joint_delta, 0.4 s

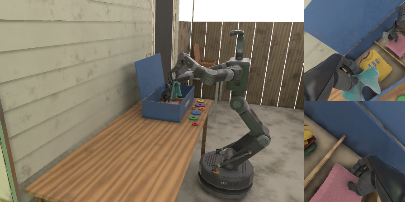R joints 74 -9 -84 29 58 -62 43, 624 33 831, -24 0 -97, 97 0 -24, 24, tips 15 27 124, 21 67 125, 4 66 125, -13 67 122, -28 69 109. L joints 95 64 -73 105 79 -86 37, 478 310 1107, -14 1 -99, -99 7 14, 4, tips 11 -39 123, 21 -57 125, 3 -59 125, -12 -53 122, -28 -54 109. Torso joints 317. Base. Camera -21 2176 1572, 33 -89 -31, -94 -35 1

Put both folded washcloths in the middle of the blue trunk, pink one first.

R506532486572481496548510t500495500i500504500m500505500r500505500l500505500 L500500500500500500501496t505488496i499507497m501505498r499500499l500500500 B500500500
